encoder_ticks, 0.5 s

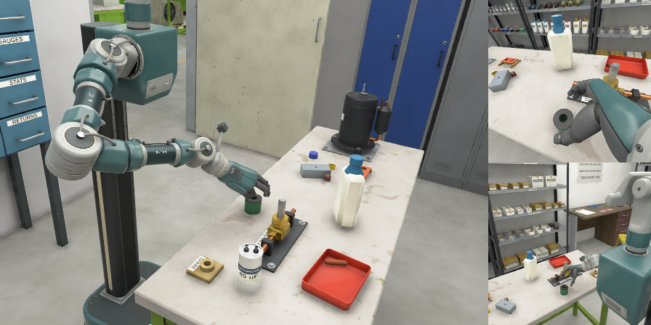R joints 54 58 -86 122 22 -35 105, 466 -30 933, 0 65 -76, 100 -1 -1, 82, tips 15 -2 125, 23 94 125, 6 95 126, -10 40 66, -21 39 59. Torso joints 765. Base. Camera 854 -996 1525, -36 82 -44, 90 43 7
2662,2707,1070,3435,2293,1652,3238,82,15,-2,125,23,94,125,6,95,126,-10,40,66,-21,39,59,765,0,0,2048

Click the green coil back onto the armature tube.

2602,2669,1083,3387,2231,1668,3254,64,15,6,124,24,82,125,6,86,125,-10,40,66,-21,39,59,765,0,0,2048
